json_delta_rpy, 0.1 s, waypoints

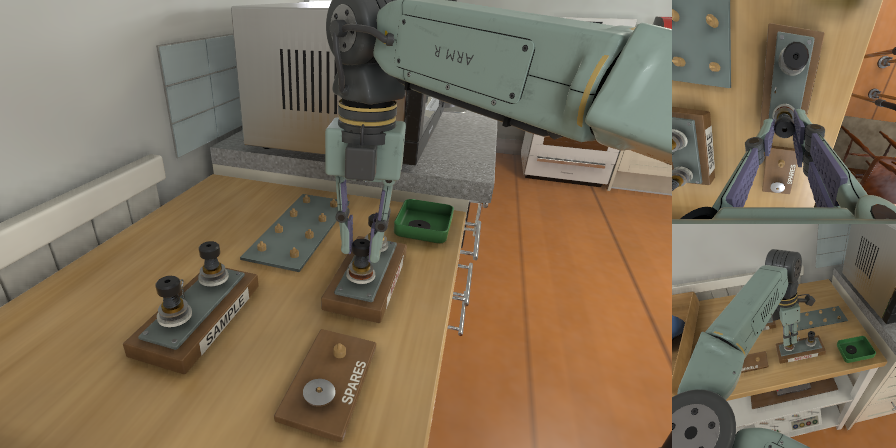R 706 80 91, 0 0 -100, -100 -6 0, 24. Camera 620 544 369, 22 -85 -48, -97 -26 1

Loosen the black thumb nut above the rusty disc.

{"arm": {"position": {"x": -0.3, "y": -0.6, "z": -0.6}, "rotation": {"roll": 0.0, "pitch": 0.0, "yaw": 28.9}, "grip": 0.16}}
